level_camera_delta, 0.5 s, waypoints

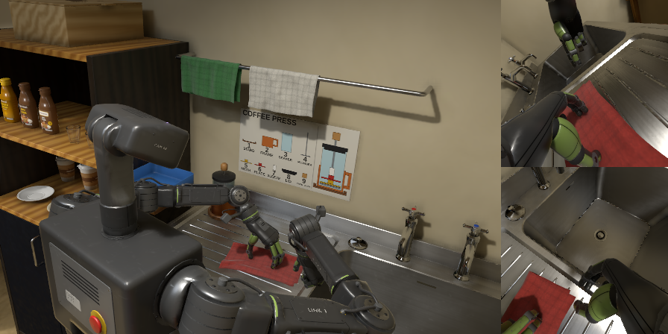R 183 765 1012, -36 77 53, 81 54 -24, 25, tips 15 27 124, 23 66 125, 6 66 125, -10 40 66, -21 39 59. L 78 817 1138, 4 100 -2, -86 5 50, 70, tips 15 1 122, 24 -83 125, 6 -85 125, -10 -40 66, -22 -39 60. Base. Camera 832, 2 40 92, 100 -4 0

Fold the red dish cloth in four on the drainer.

R500500500t500500500i501501501m500500500r500500500l500500500 L499501500501500502483t500489503i500502501m500503501r500500498l501500497 B500500500
